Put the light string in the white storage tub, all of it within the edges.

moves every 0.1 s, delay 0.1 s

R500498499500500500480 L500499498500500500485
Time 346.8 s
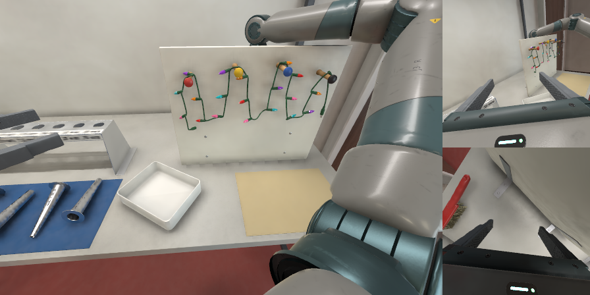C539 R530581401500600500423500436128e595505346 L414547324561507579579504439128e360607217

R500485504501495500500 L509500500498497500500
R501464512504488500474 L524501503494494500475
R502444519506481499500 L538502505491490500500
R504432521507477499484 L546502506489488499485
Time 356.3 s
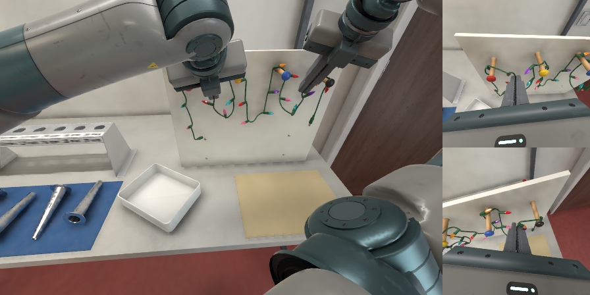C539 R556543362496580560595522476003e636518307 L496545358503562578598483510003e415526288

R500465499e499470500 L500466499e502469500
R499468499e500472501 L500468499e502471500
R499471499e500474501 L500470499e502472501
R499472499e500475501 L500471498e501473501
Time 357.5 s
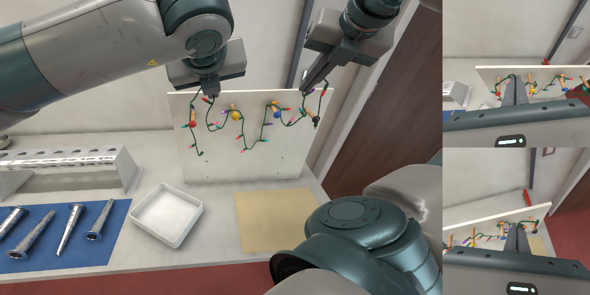C539 R556543362496580560595522476003e636519307 L496545358503562578598483510003e415527288

L500498499
hold
R499498498
hold
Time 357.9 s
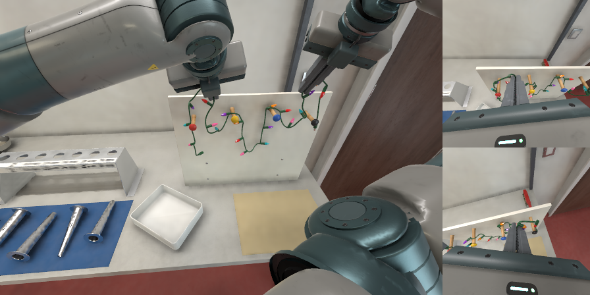C539 R556544362496580560595522476003e636520307 L496546358503563578598483510003e415528288

hold
hold
hold
hold
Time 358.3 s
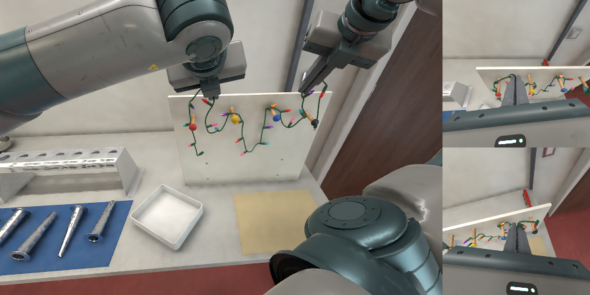C539 R556544362496580560595522476003e636520307 L496546358503562578598483510003e415528288

R513483498500501499500e503492483 L487483495497501500500
R526468497499502498500e505483468 L475467493495502500500
R537455496498503497500e505478460 L464453490493502499500
R540450495498503496500e502472453 L460448488492502498500
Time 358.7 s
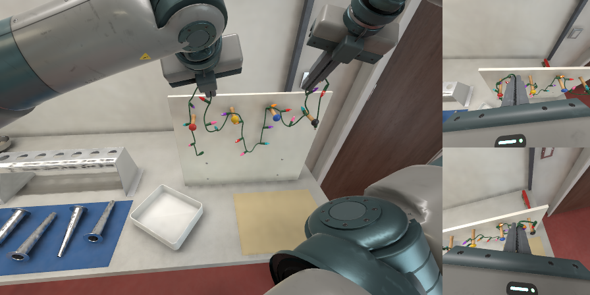C539 R559540362497581559595521476003e636517302 L493542358504564577598483510003e413526286

R542449496499503495500e498472457 L459447489492502498500
R543449497499503495500 L459447490491502498500
R543449497499503495500 L459447490492503499500
R543448497498504495500 L460447490492503499500
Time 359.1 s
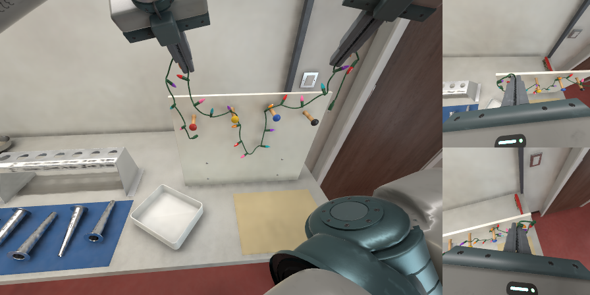C539 R572525362502582557595516472003e637509289 L481526355507571570598482509003e406518281

R543449497498504495500 L459447489492503499500e492466477
R542448496498504495500 L459447489492502499500e496461474
R542448496499503495500 L458446488492502498500e500461475
R542448496499503495500 L459446488492502498500e505459474
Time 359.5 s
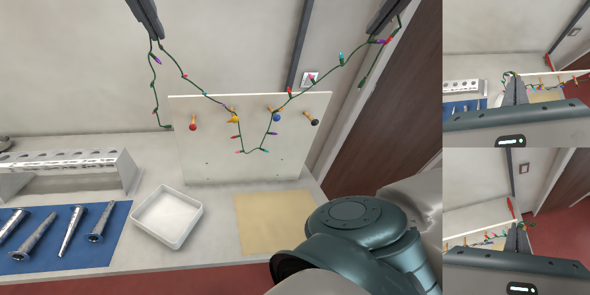C539 R585509361508583555594511469003e634503283 L468510353510577563598482508003e403508273

R543449496499503495500 L459446488492502498500e510458475
R540452497499504495500 L462449489493502499500e516460479
R530464497499503496500 L472462491495501499500
R517479497 L484478494
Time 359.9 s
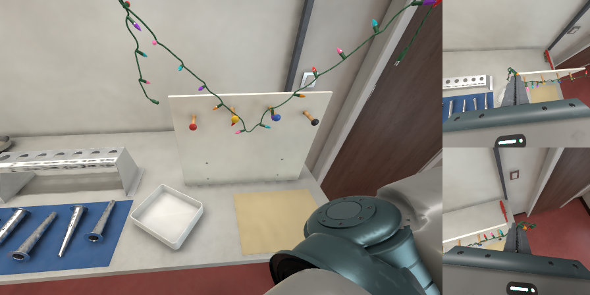C539 R599493361514584553594506466003e630496280 L455493350513583555598480507003e406495266

L493491497
hold
hold
hold
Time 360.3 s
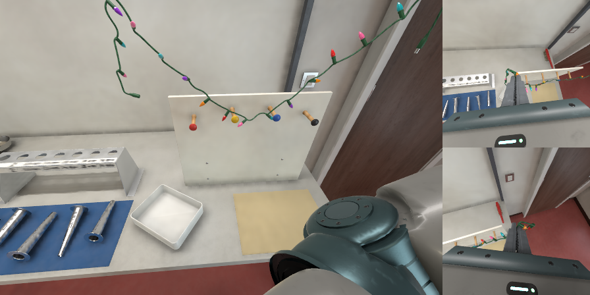C539 R603488361516584552593504464003e628493279 L451488349513584553598480507003e408492264

hold
hold
hold
hold
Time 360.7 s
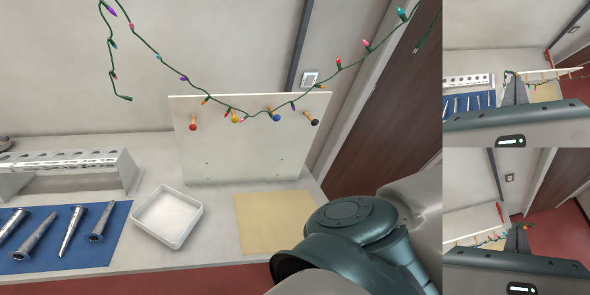C539 R603488361516584552593504464003e628493279 L451488349513584553598480507003e408492264

R500499497
hold
hold
hold
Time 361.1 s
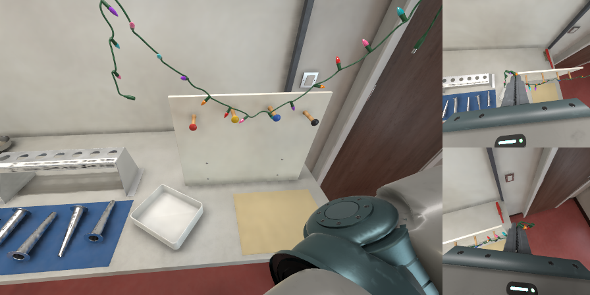C539 R603488361516584552593504464003e628493279 L451488349513584553598480507003e408492264

hold
hold
hold
hold
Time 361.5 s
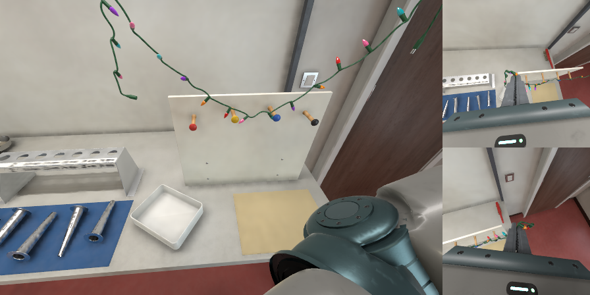C539 R603488360516584552593504464003e628493279 L451488349513584553598480507003e408492264

hold
hold
hold
hold
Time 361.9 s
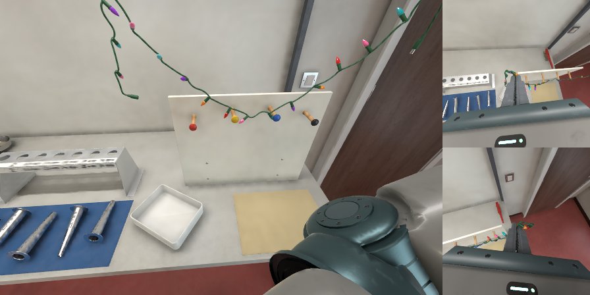C539 R603488360516584552593504464003e628493279 L451488349513584553598480507003e408492264

hold
hold
hold
hold
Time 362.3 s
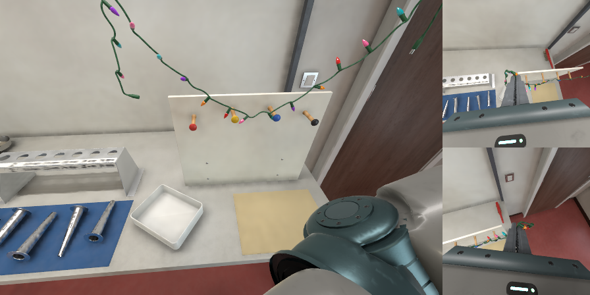C539 R603488360516584552593504464003e628493279 L451488349513584553598480507003e408492264

hold
hold
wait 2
R495496482500499501500 L501496482500502500500e491494489
R489495466499498501500 L502494467500504500500e482491480
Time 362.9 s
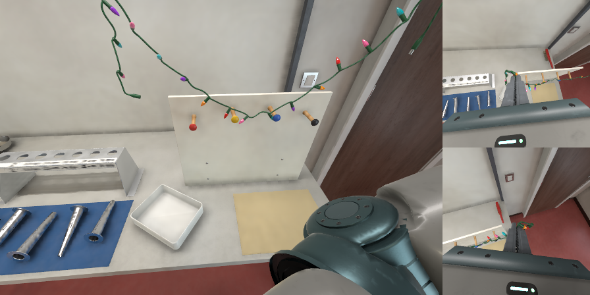C539 R603488360516584552593504464003e628493279 L451488349513584553598480507003e408492264

R480494455499497502500 L503494456500505499500e476490473
R470496452498496503500 L503496454499506498500e476492473
R457500460498494504500 L503501462498509498500e479498481
R446505469497493505500 L504505473498511498500
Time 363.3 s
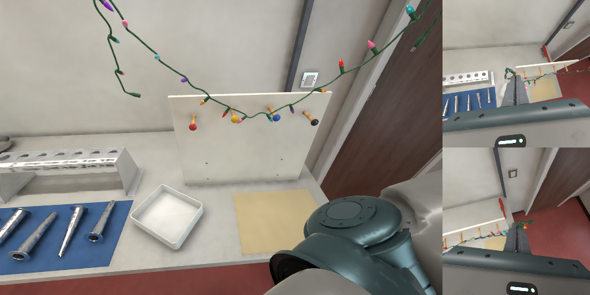C539 R598487350514584552594505466003e628493274 L452487339516584553598480503003e401489257

R437510477496492506500e491488496 L503509481498513498500
R430512480495491507500e488486500 L503511486498514497500
R427513482496491507500e486484502 L502512488498514497500
R425514484496491507500e487486515 L502514490499513497500
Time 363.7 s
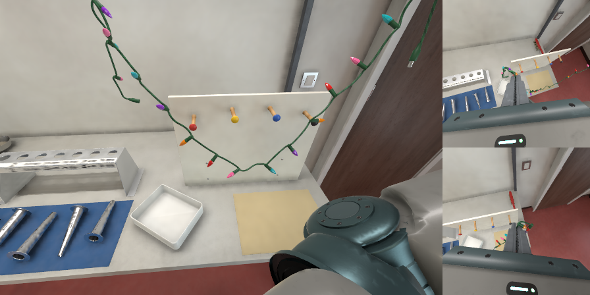C539 R577490341504587550596510475003e626489271 L453490331525584548597477489003e395491254

R425516488497492507500e487488525 L501516494499512498500
R426519492497492506500e486490536 L501518499499511498500
R426520495497492506500e484489539 L501519502499511498500
R426521496496492506500e481488542 L501519503498511498500
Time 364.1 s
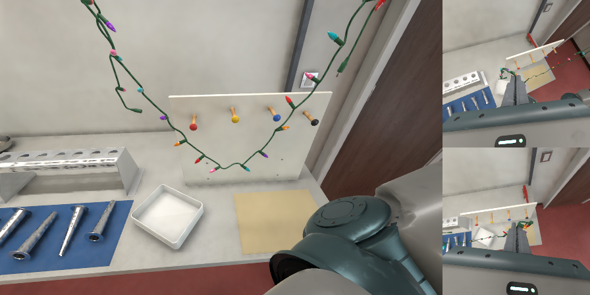C539 R554495338495588547597515482003e622485277 L454495330533584543594475477003e391497256

R425520495496492506500e478488544 L501519502499511498500
R425520494496492506500e474489547 L500519501499511498500
R425520494497492507500e471490549 L500519501499511498500
R426520495497492507500e468490549 L500519502499511498500
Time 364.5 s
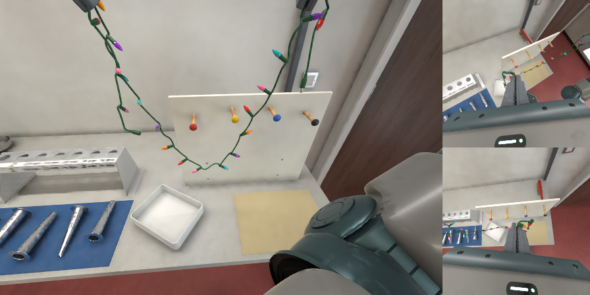C539 R531502337487589543598519490003e615480289 L454501332540584537590472466003e389503259

R426520495497492507500e465491550 L501519502499511498500
R426520495497492506500e460491550 L501519502499511498500
R426520495497492506500e457491546 L501519502499511498500
R426520495497492506500e455492544 L500519502499511498500
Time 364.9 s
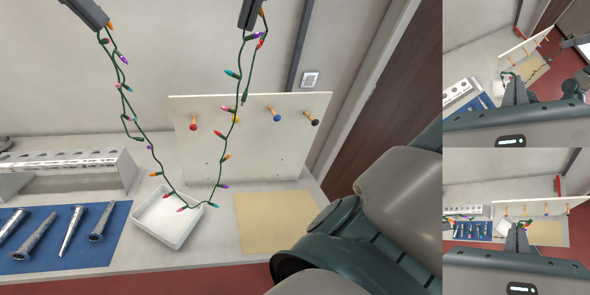C539 R511507336479589540597524496003e604477303 L454507333545583532585470457003e387510262

R430520495497492506500e456495540 L500520503499511498500
R434520496497493506500e459495533 L500520504499511498500
R443520498497494506500e463498530 L500520506499509499500
R450520500497495505500e466502531 L500520507499507499500
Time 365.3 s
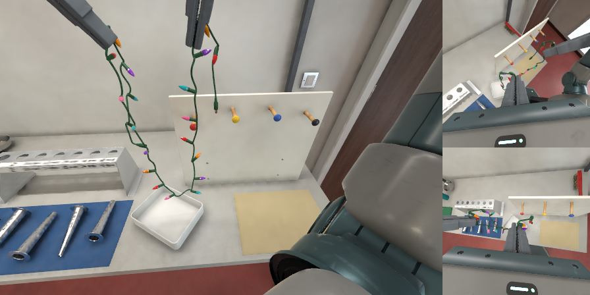C539 R487515335471589535595530503003e591473315 L454514334551583524578467446003e387516266

R458521502498495504500e470504530 L499521508500506499500
R462522503498496504500e473504525 L499522509500506499500
R464521503499496503500 L499522510500506499500
R467520503499497503500 L499520510500505499500
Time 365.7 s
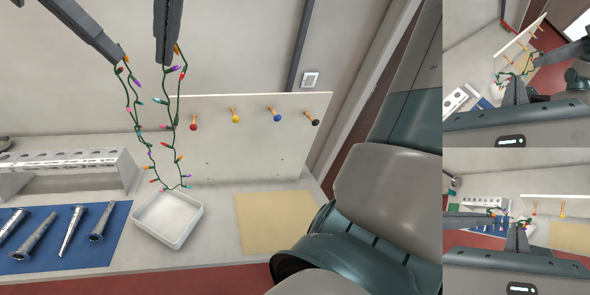C539 R475521336466589531594533507003e581474323 L454520337553582520574466442003e387521268

R476514501 L500514507
L500508503
R495502499500499501500
R499500498
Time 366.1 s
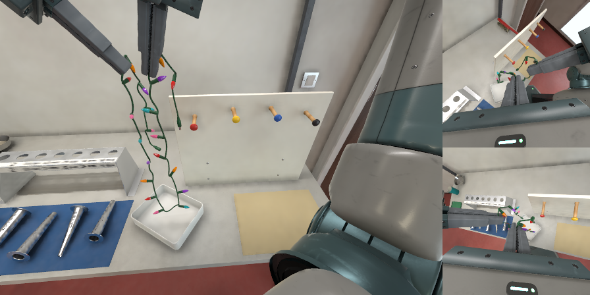C539 R467526337464588530593535509003e575474326 L454526340555582518571466439003e388525270

hold
L499499499
hold
hold
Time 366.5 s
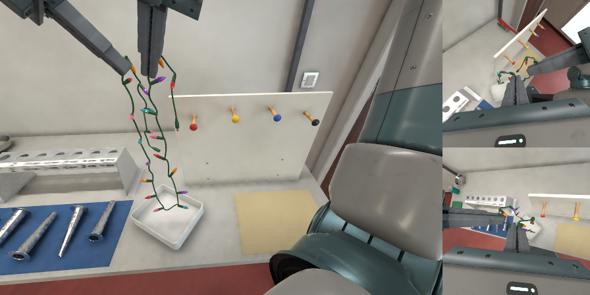C539 R466526337463588529593536509003e575474327 L454526340555582518571466439003e387525271

hold
R500499498
hold
hold
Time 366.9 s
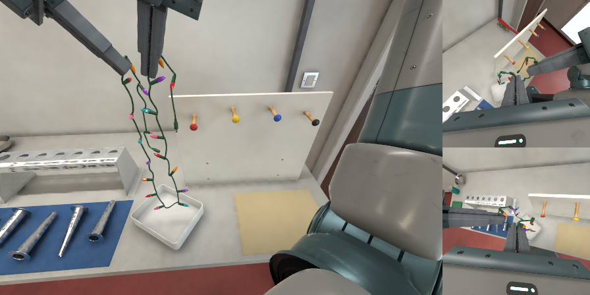C539 R466526337463588529593536509003e575474327 L454526340555582518571466439003e387525271

hold
hold
hold
hold
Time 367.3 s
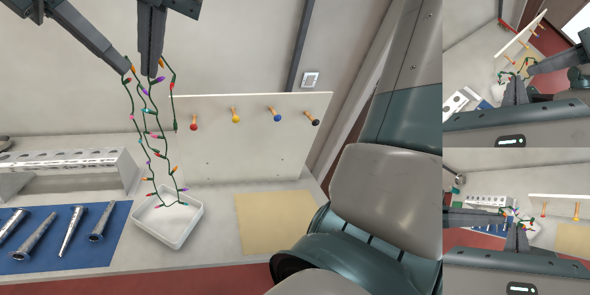C539 R466526337463588529593536509003e575474327 L454526340555582518571466439003e387525271

hold
hold
hold
hold
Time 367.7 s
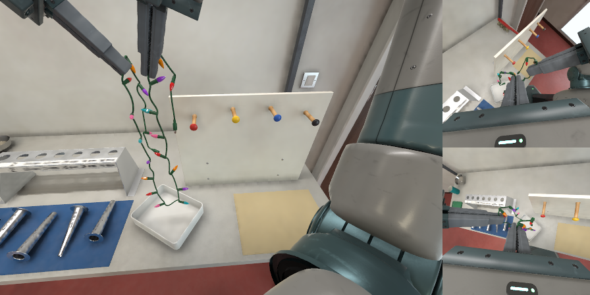C539 R466526337463588529593536509003e575474327 L454526340555582518571466439003e387525271

hold
hold
hold
hold
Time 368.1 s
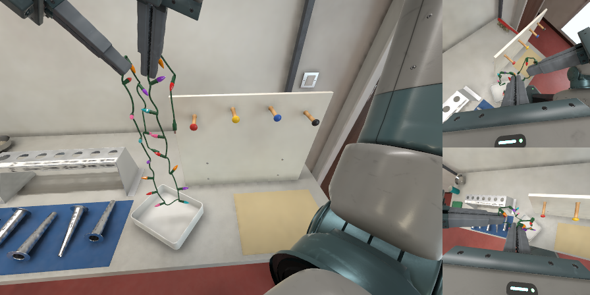C539 R466526337463588529593536509003e575474327 L454526340555582518571466439003e387525271

hold
hold
hold
R501509503499502501500 L501509504501502500500
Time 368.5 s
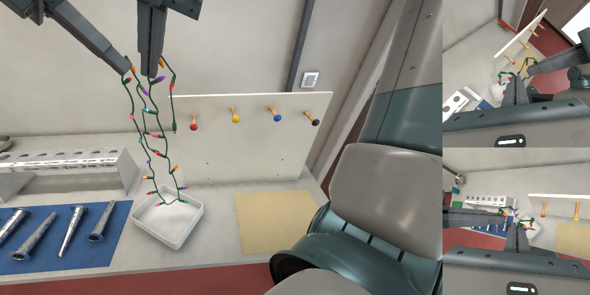C539 R466526337463588529593536509003e575474327 L454526340555582518571466439003e387525271

R502520509498503501500 L503520510502504501500
R503529513496505502500 L504529515503506501500
R503533514496505502500 L504533517503506501500
R503533512496505502500 L504533515503506500500
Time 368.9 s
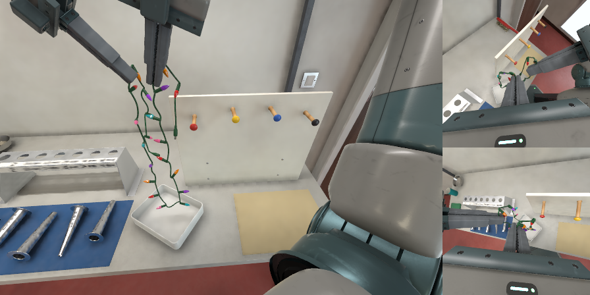C539 R467531340463588529593537506003e576476329 L455531343555582517569467436003e388528273

R503533508496505501500 L503533511503505500500
R501533503496506501500 L502533505
R499534498495509502500 L500535501502503500500
R496537492492517505500e490503508 L497537494
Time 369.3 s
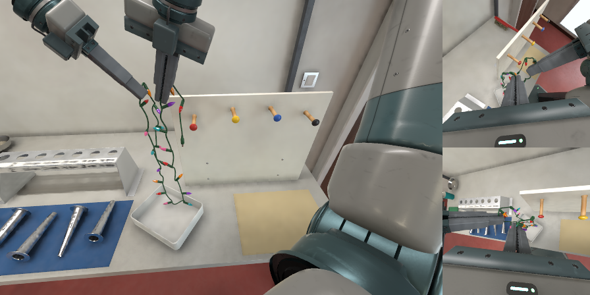C539 R467543343463589526592539498003e577479332 L456543348555582516566469431003e388536274

R494540487488526507500e486505513 L494540488501503500500
R492544481484532509500e480509518 L491543482
R490546478482536509500e475510521 L489546478501503500500
R490548476482537509500e471515526 L489548476501503500500
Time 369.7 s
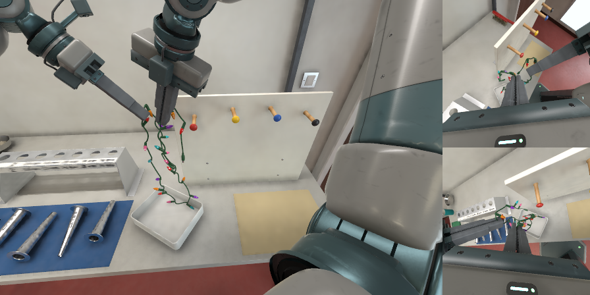C539 R465557340463590525584543468003e573480335 L454556345556582516564470429003e382546272

R490549477482538509500e468521531 L490549476502505500500
R492552480482538509500e469523531 L492552480504508500500
R495552485483536509500e471528533 L495552485505511501500
R498539490487527506500e480524526 L497539490505509501500
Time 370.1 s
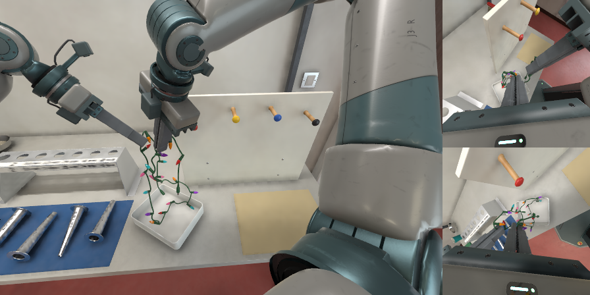C539 R463570334464591523563541434003e564485344 L451570339556581516561472426003e375559267

R499522494e488517518 L499522494
Re495508508
R500501497499502501500
hold
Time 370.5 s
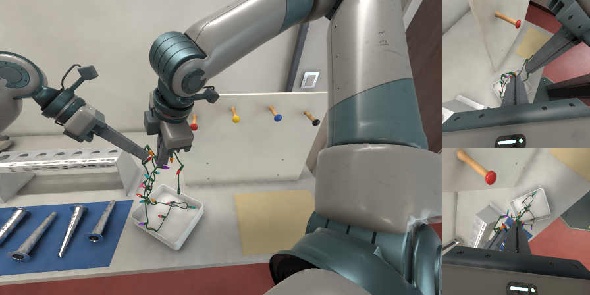C539 R462580332464591521543536417003e560491350 L451580337557581515555476420003e373567264

hold
R500500499
hold
L500499499
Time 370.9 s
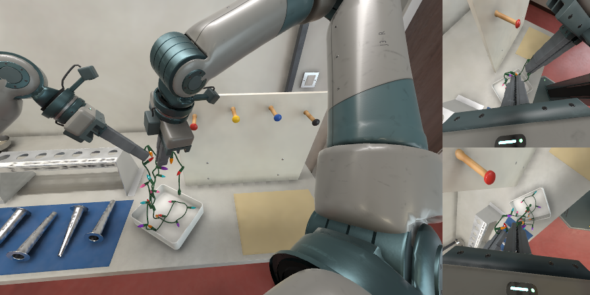C539 R462580332464591521543536417003e560491350 L451580337557581515555476420003e373567264

hold
hold
L500500499
hold
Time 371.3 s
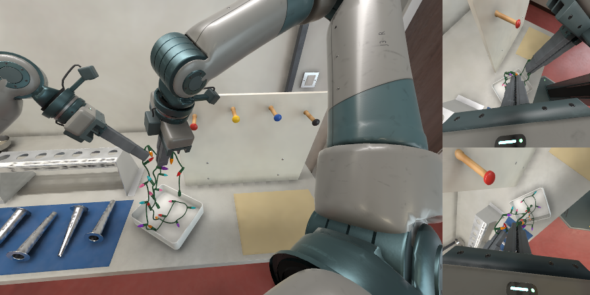C539 R462580332464591521543536417003e560491350 L451580337557581515555476420003e373567264

hold
hold
hold
hold
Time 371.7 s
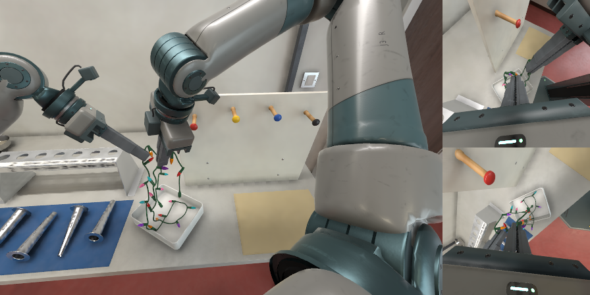C539 R462580332464591521543536417003e560491350 L451580337557581515555476420003e373567264

hold
hold
hold
hold
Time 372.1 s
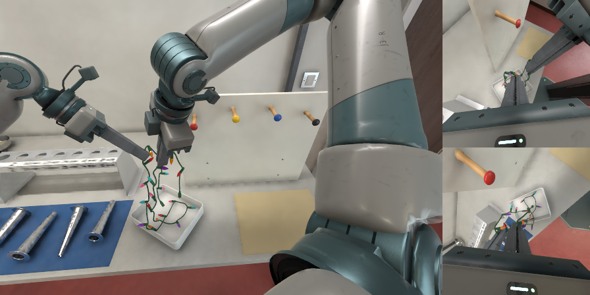C539 R462580332464591521543536417003e560491350 L451580337557581515555476420003e373567264

hold
hold
hold
hold
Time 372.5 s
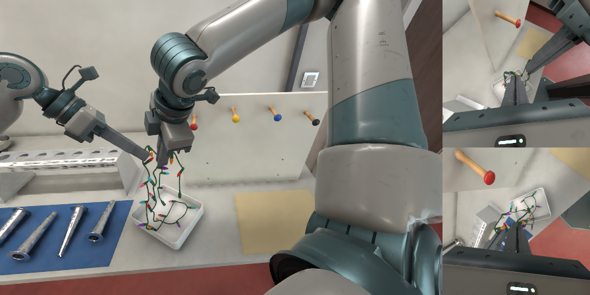C539 R462580332464591521543536417003e560491350 L451580337557581515555476420003e373567264

hold
hold
hold
hold
